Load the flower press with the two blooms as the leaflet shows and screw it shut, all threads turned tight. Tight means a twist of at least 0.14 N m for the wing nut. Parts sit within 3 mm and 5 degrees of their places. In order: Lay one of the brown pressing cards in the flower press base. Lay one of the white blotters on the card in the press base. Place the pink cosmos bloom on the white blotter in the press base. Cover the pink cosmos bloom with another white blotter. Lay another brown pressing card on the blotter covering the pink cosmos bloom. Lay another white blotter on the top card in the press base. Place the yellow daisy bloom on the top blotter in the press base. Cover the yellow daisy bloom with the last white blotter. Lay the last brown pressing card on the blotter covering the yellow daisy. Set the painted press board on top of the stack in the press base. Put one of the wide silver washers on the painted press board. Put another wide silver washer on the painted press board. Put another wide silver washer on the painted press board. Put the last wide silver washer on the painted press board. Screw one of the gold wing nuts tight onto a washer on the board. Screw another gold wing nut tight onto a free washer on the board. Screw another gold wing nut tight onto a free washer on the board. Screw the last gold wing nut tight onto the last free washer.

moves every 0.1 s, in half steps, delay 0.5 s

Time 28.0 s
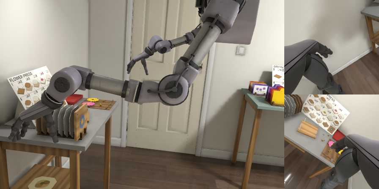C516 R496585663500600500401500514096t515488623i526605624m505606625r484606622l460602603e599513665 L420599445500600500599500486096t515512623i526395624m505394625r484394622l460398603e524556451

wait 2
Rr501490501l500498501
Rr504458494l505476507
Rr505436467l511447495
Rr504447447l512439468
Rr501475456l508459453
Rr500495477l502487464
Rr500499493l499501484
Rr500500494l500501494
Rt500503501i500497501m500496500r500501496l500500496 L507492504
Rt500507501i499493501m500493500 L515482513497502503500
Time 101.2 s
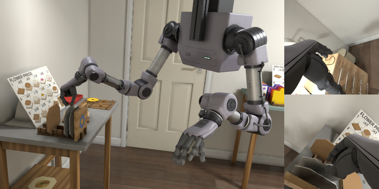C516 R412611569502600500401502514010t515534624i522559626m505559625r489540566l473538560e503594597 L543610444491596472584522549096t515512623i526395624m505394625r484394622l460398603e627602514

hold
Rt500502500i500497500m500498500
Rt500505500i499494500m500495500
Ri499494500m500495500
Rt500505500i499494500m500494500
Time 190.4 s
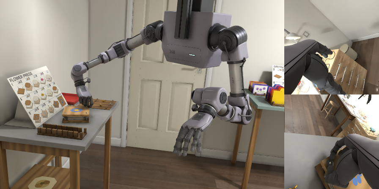C516 R420642643500600500564500423008t515529609i522559610m505545565r488542558l472539553e467553683 L545610459495596471576522561096t515512623i526395624m505394625r484394622l460398603e617602540

Rt500494500i501509500m500499505r500499505l500499504
Rt500496501m500499507r500499506l500499505
Rt500498500m500500506r500499505l500499504
Rm500500504r500499503l500499503
Rt500499499m500500503r500500502
hold
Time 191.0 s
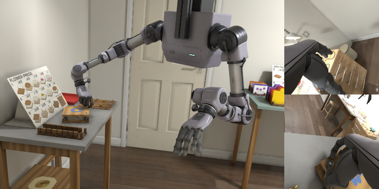C516 R420642643500600500563500423017t515523609i523565610m505544566r488541559l473539554e467553683 L545610459495596471576522561096t515512623i526395624m505394625r484394622l460398603e617602540

Rt500501500r500500501
Rt500502500
hold
R500498500502500499500
R502488507507508496500t500501500
R504476516515518492500
R503472532527532487500
R505476543536544481500
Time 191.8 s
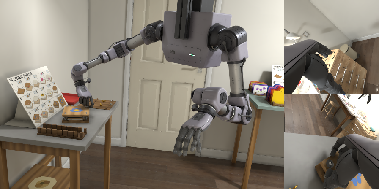C516 R420642643500600500563500423020t515522608i523570610m505543574r489540566l473537559e467553683 L545610459495596471576522561096t515512623i526395624m505394625r484394622l460398603e617602540

R507492548541556478500
R508504552548562478500
R510510555552570479500
R507510556555578482500
R505510557558584485500
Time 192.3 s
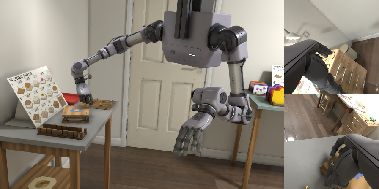C516 R421637649508599514550508414019t515523608i523570610m505543574r489540566l473537559e465546685 L545610459495596471576522561096t515512623i526395624m505394625r484394622l460398603e617602540

R505510555560588488500
R502510552560594494500
R497510553561596498500
R493510554559596504500
R489512553559598510500
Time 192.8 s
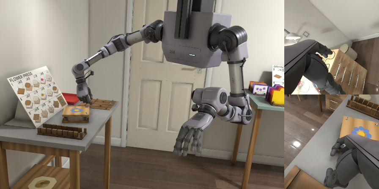C516 R424638664543582539498544410019t515523608i523570610m505543574r489540566l473537559e465543686 L545610459495596471576522561096t515512623i526395624m505394625r484394622l460398603e617602540

R484512556558598516500
R480514555556598522500
R477512558555598528500
R477510560552594531500
R474506561548588536500
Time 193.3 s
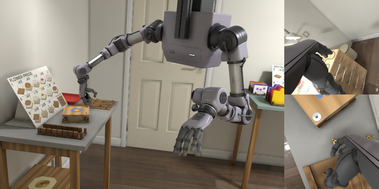C516 R425640677575561524445579473019t515523608i523570610m505543574r489540566l473537559e467544687 L545610459495596471576522561096t515512623i526395624m505394625r484394622l460398603e617602540

R472504563545586540500
R472500563542580543500
R473496561539574544500
R476492558536566543500
R477492554531560544500
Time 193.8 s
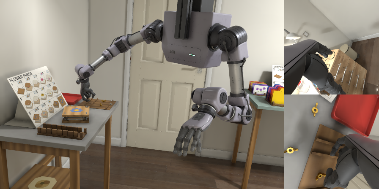C516 R419643691567574492444557561019t515523608i523570610m505543574r489540566l473537559e469545689 L545610459495596471576522561096t515512623i526395624m505394625r484394622l460398603e617602540

R480500548526552541500
R484510541523544538500
R490522528516530525500
R496528515508516515500
R499520504
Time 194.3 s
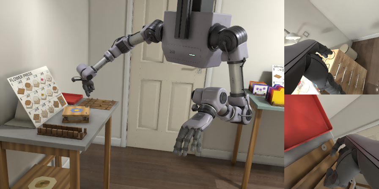C516 R411643707526596490487514598019t515523608i523570610m505543574r489540566l473537559e471546690 L545610459495596471576522561096t515512623i526395624m505394625r484394622l460398603e617602540

R499508502
R499500502502500501500
hold
hold
hold
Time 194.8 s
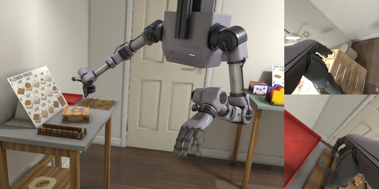C516 R407647715501600500514500599019t515523608i523570610m505543574r489540566l473537559e475557687 L545610459495596471576522561096t515512623i526395624m505394625r484394622l460398603e617602540

hold
R493512502
R486526504498500501500
R487536501
R489536501
R494526500
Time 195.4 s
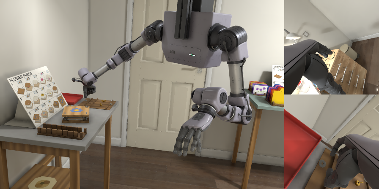C516 R407647715500600501514499599019t515523608i523570610m505543574r489540566l473537559e476559686 L545610459495596471576522561096t515512623i526395624m505394625r484394622l460398603e617602540

R498510499
hold
hold
hold
Rt500502500i500497500
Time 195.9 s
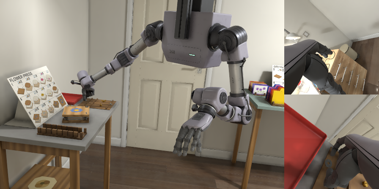C516 R404654716500600499514501599019t515523608i523570610m505543574r489540566l473537559e474568678 L545610459495596471576522561096t515512623i526395624m505394625r484394622l460398603e617602540

Rt500504500i499496500
hold
Rt500503500i499496500
Ri499496501
Ri499496501
Rt500502500i500496500
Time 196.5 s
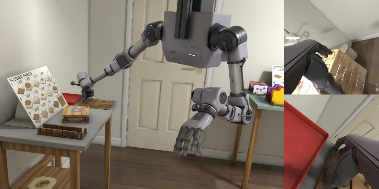C516 R404655716500600500514500599017t515524608i523569609m505543574r489540566l473537559e474570676 L545610459495596471576522561096t515512623i526395624m505394625r484394622l460398603e617602540

Rt500503500i499495500
Rt500504500i500495500
Ri500496500
Rt500501499i500499499
Rt501503499i500497498m500500497r500500498l500501498
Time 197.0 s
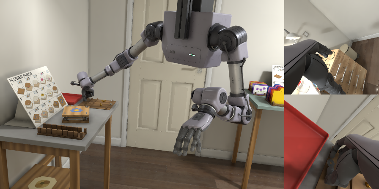C516 R404655716500600500514500599011t515527608i522562609m505543574r489540566l473537559e474570676 L545610459495596471576522561096t515512623i526395624m505394625r484394622l460398603e617602540

Rr500500497l500500497
Rt501505499i500495498m500500497
Rm500500497r500500497l500500498
Rm500500497r500500497l500500498
hold
R498492491500498500500m500500497r500500497l500500498
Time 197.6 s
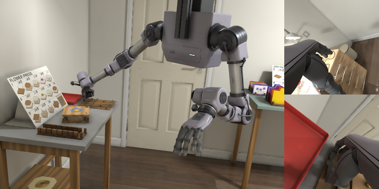C516 R404655716500600500514500599008t515529608i522559609m505543574r489540566l473537559e474570676 L545610459495596471576522561096t515512623i526395624m505394625r484394622l460398603e617602540

R496476476500494500500
R491458450500486500500m500500497r500501498l500501498
R485450419500478500500
R483456391501472498500
R482464372501466498500m500501499r500501499l500501499
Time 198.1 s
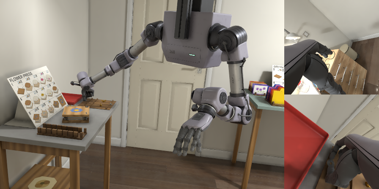C516 R404655716500600500514500599007t515529608i522559609m505543569r489540561l473538555e474570676 L545610459495596471576522561096t515512623i526395624m505394625r484394622l460398603e617602540

R480468364498464499500
R477468359498462499500
R476468356498462499500
R477470359498464499500
R479472367500466500500
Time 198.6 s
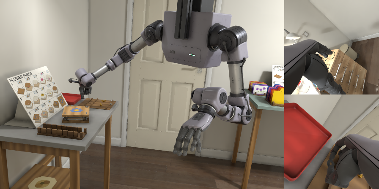C516 R401645700500600500499500600007t515529609i522559609m505543565r488541558l473538553e476560685 L545610459495596471576522561096t515512623i526395624m505394625r484394622l460398603e617602540

R480474378500468500500
R483484400500474500500
R487498428500480500500
R493506457500488500500
hold
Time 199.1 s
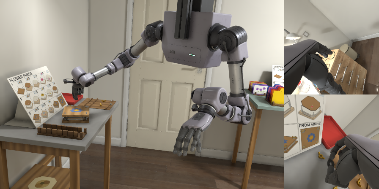C516 R396637664500600500467500594008t515529609i522559609m505544565r488542558l472539552e476571677 L545610459495596471576522561096t515512623i526395624m505394625r484394622l460398603e617602540

hold
R499500502498500501500
hold
hold
R496510499
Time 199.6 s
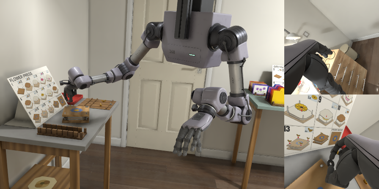C516 R392634641500600500448500585008t515529609i522559609m505544565r488542558l472539552e477584661 L545610459495596471576522561096t515512623i526395624m505394625r484394622l460398603e617602540

R490520497
R490528497
R492528498
R496522499
R499516498
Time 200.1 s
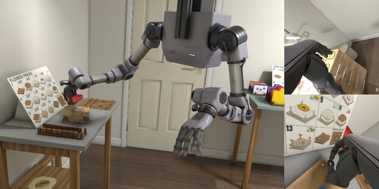C516 R392634641500600499448500585008t515529609i522559609m505544565r488542558l472539552e477584661 L545610459495596471576522561096t515512623i526395624m505394625r484394622l460398603e617602540

R498512499
R499510502t502504498i500497499
R500506500t501501500i500499500
Rt500499500i500501500
hold
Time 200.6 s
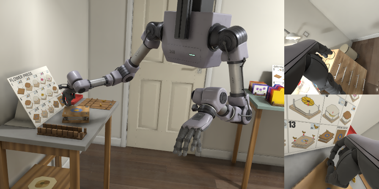C516 R390640640500600499448501585008t515529609i522559609m505544565r488542558l472539552e478587656 L545610459495596471576522561096t515512623i526395624m505394625r484394622l460398603e617602540

Rt500498500i500501500
Rt500498500i500502500
Rt500495500i501504500
Rt500492501i501508500m500499503r500499502l500499502
Rt500492500i501509500m500499506r500499505l500499504
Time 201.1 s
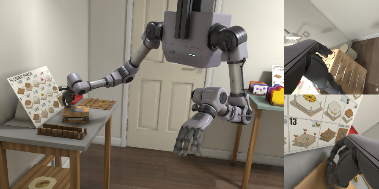C516 R390642640500600499448500585008t515529609i522559610m505544565r488542558l472539552e478587655 L545610459495596471576522561096t515512623i526395624m505394625r484394622l460398603e617602540

Rt500495500m500499507r500499506l500499505
Rm500500506r500499506l500499505
Rt501501500
Rm500500502l500500502
Rr500500501l500500501
Rm500500501l500500501
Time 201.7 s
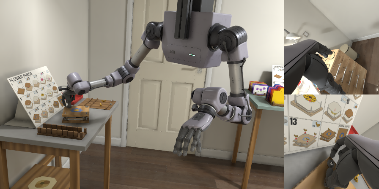C516 R390642640500600499448500585019t515522608i523567610m505543567r488541559l473538554e478587655 L545610459495596471576522561096t515512623i526395624m505394625r484394622l460398603e617602540

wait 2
R514490518502504494500t500501500
R530480540503510488500t500502500
R549482568505516483500
R565492585504520478500
R579500603506524473500
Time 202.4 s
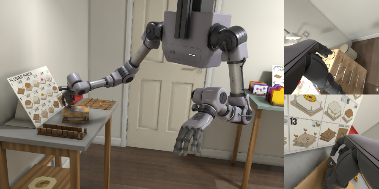C516 R390642640500600499448500585021t516521608i523570609m505543574r489540566l473537559e478587655 L545610459495596471576522561096t515512623i526395624m505394625r484394622l460398603e617602540

R588502616507528469500
R595504626508530465500
R599504630508532465500
R599504630506532464500
R601504630506532464500
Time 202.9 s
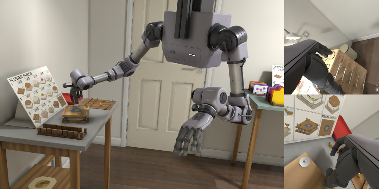C516 R402639655513599501459504591019t516523608i523570609m505543574r489540566l473538559e478580668 L545610459495596471576522561096t515512623i526395624m505394625r484394622l460398603e617602540

R597504627508530465500
R593506622507530467500
R584506609506526471500
R575508596505522474500
R553514571505516483500
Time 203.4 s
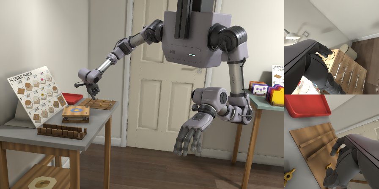C516 R428641687542591500486506599019t516523608i523570609m505543574r489540566l473538559e473549690 L545610459495596471576522561096t515512623i526395624m505394625r484394622l460398603e617602540

R535522545503512488500
R519518520
hold
hold
hold
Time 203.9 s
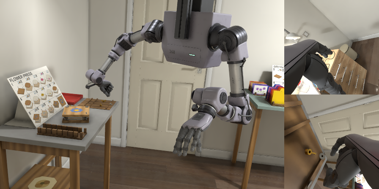C516 R450642715563578492510502599019t516523608i523570609m505543574r489540566l473538559e474541694 L545610459495596471576522561096t515512623i526395624m505394625r484394622l460398603e617602540

R496516501501500502500
R491530504502500507500
R493542502502500509500
R493540502502500509500
R496528501
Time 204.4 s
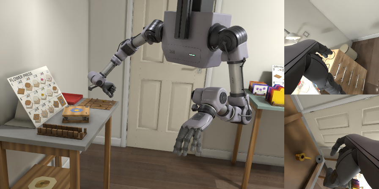C516 R454644719565575491514500599019t516523608i523570609m505543574r489540566l473538559e479549694 L545610459495596471576522561096t515512623i526395624m505394625r484394622l460398603e617602540

hold
hold
hold
hold
Ri500498500
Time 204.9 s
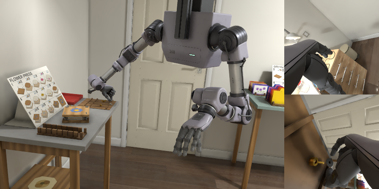C516 R452652719561579491514500599019t516523608i523570609m505543574r489540566l473538559e483560690 L545610459495596471576522561096t515512623i526395624m505394625r484394622l460398603e617602540

Rt500503500i500495500
Rt500504500
Ri500500499
Ri500501499
Rt500502500i500501500
hold
Rt500502500
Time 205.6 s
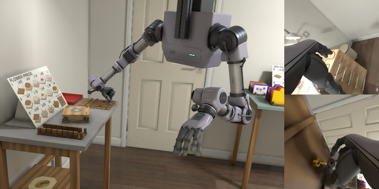C516 R451653719561579492514500599018t516523608i523569610m505543574r489540566l473538559e483562689 L545610459495596471576522561096t515512623i526395624m505394625r484394622l460398603e617602540

hold
Rt500502501
hold
hold
Rt500501500
Rt500502500
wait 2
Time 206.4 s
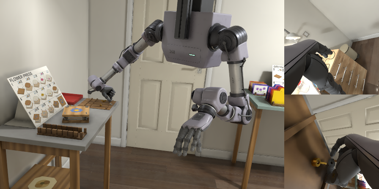C516 R451653719561579492514500599012t516529608i523569610m505543574r489540566l473538559e483562689 L545610459495596471576522561096t515512623i526395624m505394625r484394622l460398603e617602540

hold
hold
Rt499501500
hold
hold
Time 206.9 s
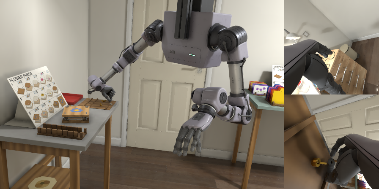C516 R451653719561579492514500599010t516531608i523569610m505543574r489540566l473538559e483562689 L545610459495596471576522561096t515512623i526395624m505394625r484394622l460398603e617602540

Rt500501500
Rt500496500
Rt501499499i500497499m500500499r500500499l500500499
Rm500500497r500500497l500500498
Rl500500497
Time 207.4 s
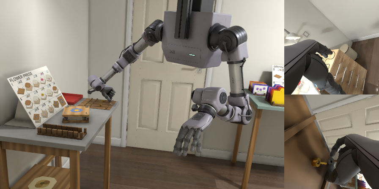C516 R451653719561579492514500599009t516532608i523569610m505543574r489540566l473538559e483562689 L545610459495596471576522561096t515512623i526395624m505394625r484394622l460398603e617602540

Rm500500497r500500497
Rm500500497r500501498l500501498
Ri500497499r500501498l500501498
Rt500501500m500500497r500501498
Rr500501498l500501498
Ri500496499m500501498r500501498
Rt500501499i500496498m500501498r500501498l500501498
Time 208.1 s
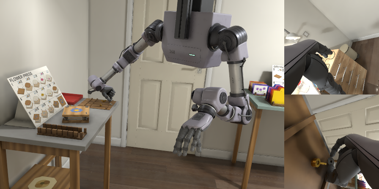C516 R452653720561579492514500599009t516531607i523568610m505543571r489540563l473538557e483562689 L545610459495596471576522561096t515512623i526395624m505394625r484394622l460398603e617602540

Rm500501498
Rm500500498r500500499
Rt500501500r500500499l500500499
Rm500500499
hold
hold
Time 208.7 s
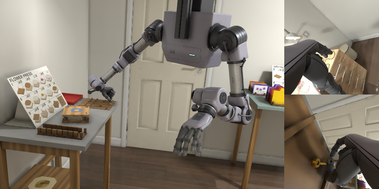C516 R452653720561579492514500599009t516533607i523568610m505544566r488542559l472539553e483562689 L545610459495596471576522561096t515512623i526395624m505394625r484394622l460398603e617602540

hold
hold
hold
hold
hold
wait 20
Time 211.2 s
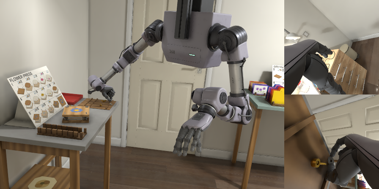C516 R452653720561579492514500599008t516534607i523568609m505544565r488542558l472539552e483562689 L545610459495596471576522561096t515512623i526395624m505394625r484394622l460398603e617602540

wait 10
R499484498
R499466498
R498458499i500497499
R499464502t500501500i500498500
R502478501500500500500t499497502i500501502m500499510r500498508l501498508
Rt499500502i500498502
Rt499502501i500497501
Ri500495500r500500503l500500502
Rt500504500i500495500
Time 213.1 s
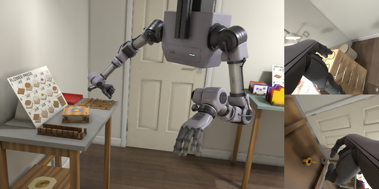C516 R451647719560579492514499599006t516534607i522564608m505544565r488542558l472539552e481553693 L545610459495596471576522561096t515512623i526395624m505394625r484394622l460398603e617602540

Ri500495500
Ri500495500
Rt500502500i500495500
Rt500503500i500495500
Rt500497500i500504500
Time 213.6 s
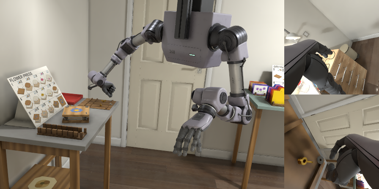C516 R452645719560579492514500599002t515535608i522560609m505543574r489540566l473537560e479547694 L545610459495596471576522561096t515512623i526395624m505394625r484394622l460398603e617602540

Rt500493500i501509500
Rt500489500i501512500
Rt500488500i501512500
Rt500490501i501509500
hold
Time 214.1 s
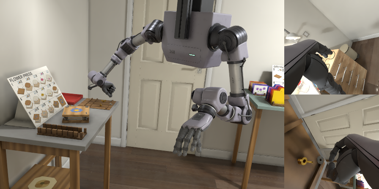C516 R452645719560579492514500599000t516539609i521553610m505543574r489540566l473537560e479548694 L545610459495596471576522561096t515512623i526395624m505394625r484394622l460398603e617602540

Rt500498500
hold
R500500500499500502500t500500499
R499506502502500509500
R498512501502500515500
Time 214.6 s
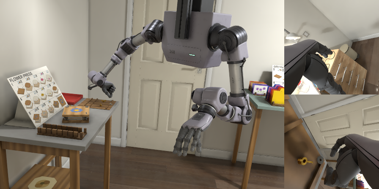C516 R452645719560579492514500599017t516524609i523569610m505543574r489540566l473537560e479548694 L545610459495596471576522561096t515512623i526395624m505394625r484394622l460398603e617602540

R497518503504500524500
R497518503503500526500
R497518503502500523500
R498516501501500519500
R499516502501500511500
R499514502
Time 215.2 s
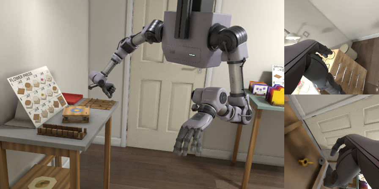C516 R451647720556583493514500599019t516523608i523570610m505543574r489540566l473537560e478545695 L545610459495596471576522561096t515512623i526395624m505394625r484394622l460398603e617602540

R500514500
R500514500
hold
hold
hold
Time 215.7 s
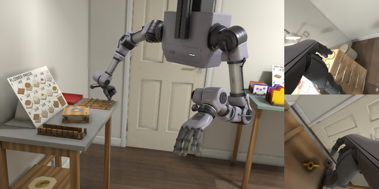C516 R450651720540591494514500599019t516523608i523570610m505543574r489540566l473537560e479541697 L545610459495596471576522561096t515512623i526395624m505394625r484394622l460398603e617602540

Rt500504500i500496500
Rt500505500i500495500
hold
Ri500495500
Ri500495500
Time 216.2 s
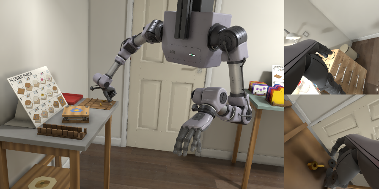C516 R450654720540591494514500599019t516523608i523570610m505543574r489540566l473537560e482547697 L545610459495596471576522561096t515512623i526395624m505394625r484394622l460398603e617602540

Rt500501500i500500499
Rt500502500i500501499
Rt500503500
Rt500504500
hold
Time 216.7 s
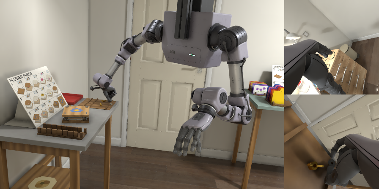C516 R450654721540591495514500599012t516528608i523565610m505543574r489540566l473537560e482547697 L545610459495596471576522561096t515512623i526395624m505394625r484394622l460398603e617602540

Rt500503500
hold
hold
Rt500502500
hold
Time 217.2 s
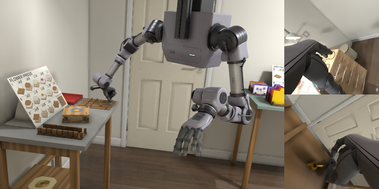C516 R450654721540591494514500599009t516531608i523566609m505543574r489540566l473537560e482547697 L545610459495596471576522561096t515512623i526395624m505394625r484394622l460398603e617602540

Rt500502500
hold
Rt500502500
Rt500499500
Rt500499499i500498499m500500499r500500499l500500499
Rt501501498i500496499m500500497r500500497l500500497
